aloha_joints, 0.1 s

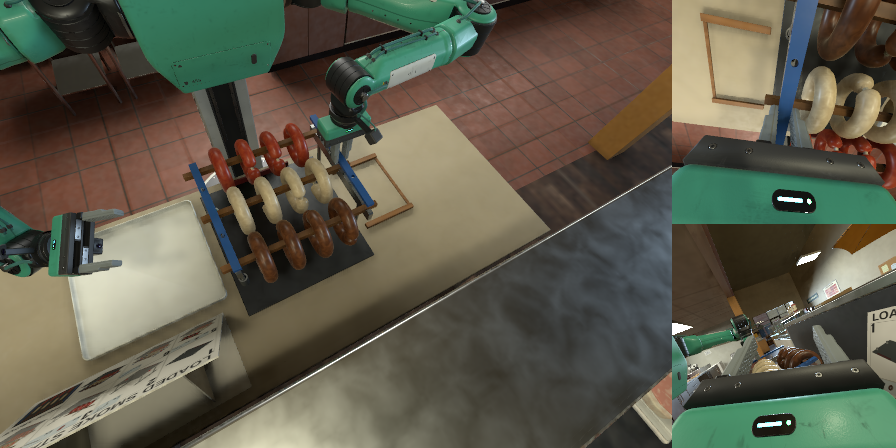R joints 65 84 -99 110 39 61 49, 495 -324 312, 41 83 37, 90 -33 -28, 80. L joints 83 48 -86 129 86 -92 81, 434 170 236, 1 -1 -100, 1 -100 1, 17. Torso joints 682. Base. Camera 885 -121 864, -39 27 -88, 45 89 7
[1.456, 0.838, -1.492, 2.253, 1.500, -1.606, 1.421, 0.16, 1.134, 1.459, -1.734, 1.926, 0.682, 1.059, 0.852, 0.73, 0.682, 0.000, 0.000, 0.000]

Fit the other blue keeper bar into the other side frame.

[1.453, 0.837, -1.494, 2.251, 1.496, -1.605, 1.429, 0.00, 1.134, 1.459, -1.734, 1.926, 0.682, 1.059, 0.852, 0.73, 0.682, 0.000, 0.000, 0.000]
